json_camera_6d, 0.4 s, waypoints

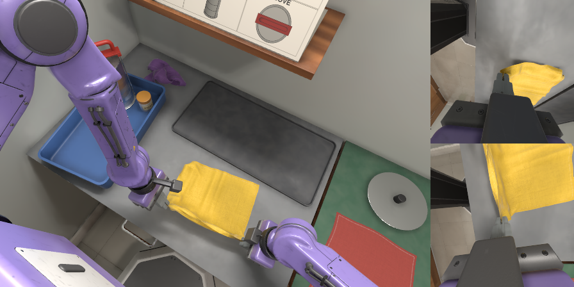R 84 267 676, -35 35 87, 42 -77 48, 2. L -149 168 715, 19 58 79, 41 -78 48, 2. Base. Camera 798, 4 -45 -89
{"right": {"position": [0.084, 0.267, 0.676], "rotation": [-0.840, -0.528, -0.123, 0.418, -0.774, 0.475], "gripper": 0.002}, "left": {"position": [-0.149, 0.168, 0.715], "rotation": [-0.894, -0.231, 0.383, 0.407, -0.778, 0.480], "gripper": 0.002}, "base": [0.000, 0.000, 0.000]}

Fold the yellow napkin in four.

{"right": {"position": [0.067, 0.310, 0.699], "rotation": [-0.841, -0.528, -0.118, 0.417, -0.771, 0.481], "gripper": 0.000}, "left": {"position": [-0.165, 0.211, 0.738], "rotation": [-0.894, -0.230, 0.384, 0.407, -0.776, 0.482], "gripper": 0.000}, "base": [0.000, 0.000, 0.000]}
